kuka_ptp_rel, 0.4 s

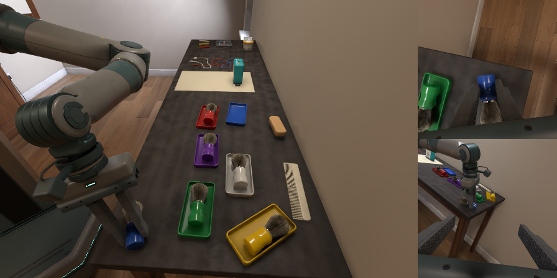R joints 39 24 -22 112 -102 68 -37, 640 -16 195, 31 90 -31, 94 -25 23, 128. L joints 65 50 -66 101 -121 87 22, 689 339 24, 33 6 -94, -39 -90 -20, 32. Torso joints 631. Camera 938 327 439, -57 50 -65, 66 75 -1

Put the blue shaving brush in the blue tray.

L: PTP_REL {A1 2.69, A2 0.08, A3 1.11, A4 1.74, A5 2.31, A6 3.64, A7 0.68}
L: GRIP(21.8)
